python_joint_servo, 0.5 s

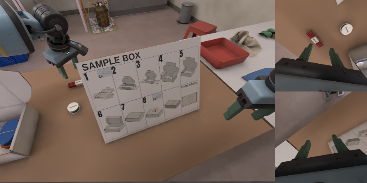R joints 125 71 -82 134 99 -97 64, 371 -295 172, 0 0 -100, 0 100 0, 70. L joints 131 39 -105 83 -90 87 -73, 605 284 125, 5 15 -99, -89 45 2, 55. Torso joints 352. Base. Head 0 52. Camera 208 0 486, 62 0 -78, 0 -100 0
right.servo_j([2.180, 1.235, -1.437, 2.340, 1.727, -1.693, 1.118])
right.gripper.move(0.070)
left.servo_j([2.286, 0.672, -1.826, 1.442, -1.565, 1.512, -1.279])
left.gripper.move(0.055)
torso.move(0.352)
base.move(0.000, 0.000, 0.000)
head.move(-0.002, 0.901)

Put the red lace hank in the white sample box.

right.servo_j([2.182, 1.236, -1.435, 2.340, 1.730, -1.694, 1.118])
left.servo_j([2.237, 0.371, -1.906, 1.008, -1.541, 1.656, -0.738])
torso.move(0.351)
head.move(-0.002, 0.902)
